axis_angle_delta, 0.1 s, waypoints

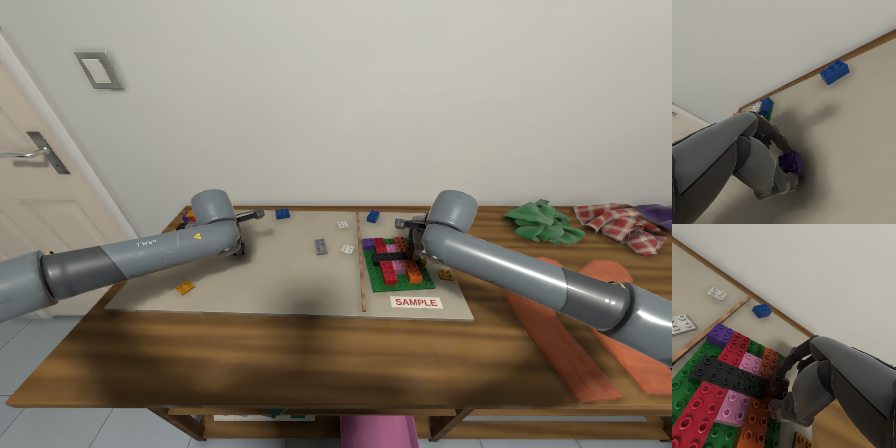R 613 -187 64, 1 1 -100, 99 -12 1, 21, tips 16 20 123, 26 72 124, 6 44 75, -13 40 66. L 628 318 37, 0 0 -100, -86 -51 0, 15, tips 16 -24 124, 25 -67 125, 6 -44 73, -13 -40 65. Base. Head 3 38. Camera 137 4 506, 79 4 -61, 5 -100 0

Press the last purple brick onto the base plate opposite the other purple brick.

right position: 0.2 -0.1 1.3; rotation: -0.34 -0.38 0.86 0.4; gripper: 2.5; thumb: 0.0 -0.4 0.0; index: 0.0 0.4 0.0; middle: 0.0 0.0 0.0; ring: 0.0 0.0 -0.1
left position: -0.1 -0.3 1.5; gripper: 0.0; thumb: 0.1 -1.0 -0.2; index: -0.1 0.9 -0.2; middle: 0.0 0.0 -0.3; ring: 0.0 0.0 -0.3
base: 0.0 0.0 0.0
head: -0.5 0.0
